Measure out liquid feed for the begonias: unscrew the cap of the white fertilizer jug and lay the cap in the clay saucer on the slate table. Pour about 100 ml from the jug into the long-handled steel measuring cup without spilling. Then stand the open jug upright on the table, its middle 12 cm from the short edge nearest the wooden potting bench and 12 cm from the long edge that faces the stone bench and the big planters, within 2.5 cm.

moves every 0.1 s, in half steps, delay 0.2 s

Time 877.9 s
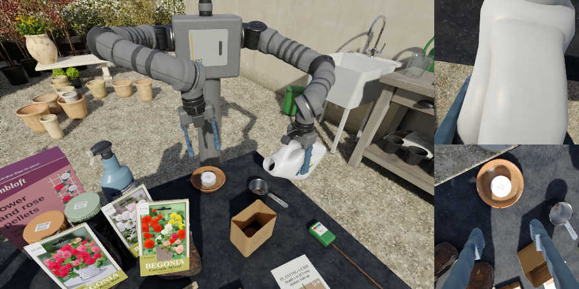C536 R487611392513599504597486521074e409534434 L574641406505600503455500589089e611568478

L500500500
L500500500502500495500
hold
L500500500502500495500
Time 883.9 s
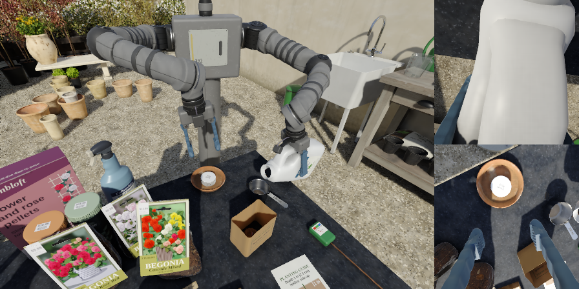C536 R487611392513599504597486521074e409534434 L575643407521597511455500589089e603565470

L497494499502500499500
hold
hold
L500494500
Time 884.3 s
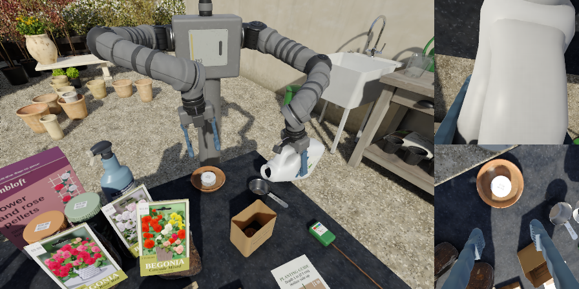C536 R487611392513599504597486521074e409534434 L575643407522597511455500589089e603565470

hold
hold
hold
hold
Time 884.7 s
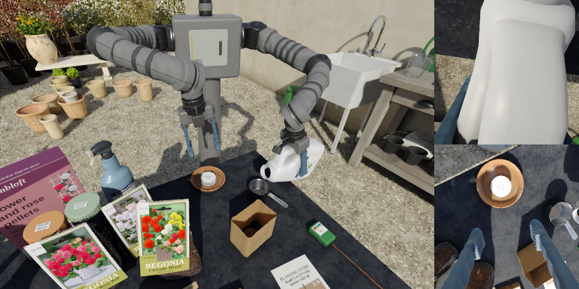C536 R487611392513599504597486521074e409534434 L575643407522597512455500589089e603565470

hold
hold
hold
hold
